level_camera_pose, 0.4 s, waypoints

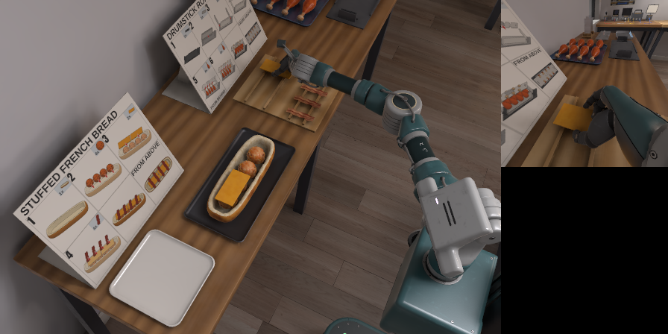R 127 1176 1251, -54 79 29, 47 0 88, 31, tips 15 15 124, 15 79 125, 6 44 70, -10 40 62, -21 40 56. Base. Camera 1212, 2 82 58, 100 -3 0
R532794563446579529547500588031t500500500i500500500m500500500r500500500l500500500 B500500500

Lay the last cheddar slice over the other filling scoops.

R531781556442579519530500595014t500506499i500494499m500500496r500500496l500500497 B500499500
